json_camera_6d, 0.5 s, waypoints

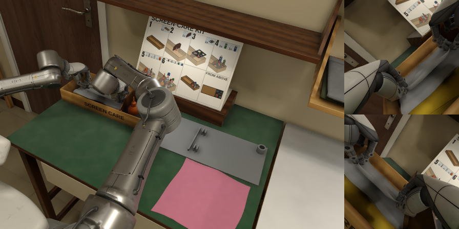R -230 -65 1219, -1 64 76, 27 -73 62, 0, tips 18 47 132, 25 62 134, 7 59 134, -11 46 60. L -400 -132 1274, -1 64 77, -55 63 -54, 0, tips 18 -46 133, 26 -59 135, 7 -57 134, -11 -46 60. Base. Camera 800, 9 -75 -65
{"right": {"position": [-0.230, -0.065, 1.219], "rotation": [-0.964, -0.210, 0.164, 0.266, -0.735, 0.624], "gripper": 0.000, "thumb": [0.018, 0.047, 0.132], "index": [0.025, 0.062, 0.134], "middle": [0.007, 0.059, 0.134], "ring": [-0.011, 0.046, 0.060]}, "left": {"position": [-0.400, -0.132, 1.274], "rotation": [0.833, 0.432, -0.347, -0.554, 0.633, -0.541], "gripper": 0.000, "thumb": [0.018, -0.046, 0.133], "index": [0.026, -0.059, 0.135], "middle": [0.007, -0.057, 0.134], "ring": [-0.011, -0.046, 0.060]}, "base": [0.000, 0.000, 0.000]}

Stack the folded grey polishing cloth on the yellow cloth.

{"right": {"position": [-0.227, -0.069, 1.224], "rotation": [-0.964, -0.208, 0.166, 0.266, -0.748, 0.608], "gripper": 0.000, "thumb": [0.018, 0.055, 0.129], "index": [0.024, 0.057, 0.133], "middle": [0.007, 0.056, 0.132], "ring": [-0.011, 0.047, 0.061]}, "left": {"position": [-0.398, -0.136, 1.279], "rotation": [0.833, 0.434, -0.344, -0.554, 0.644, -0.528], "gripper": 0.000, "thumb": [0.019, -0.058, 0.129], "index": [0.024, -0.052, 0.133], "middle": [0.006, -0.052, 0.132], "ring": [-0.011, -0.047, 0.061]}, "base": [0.000, 0.000, 0.000]}
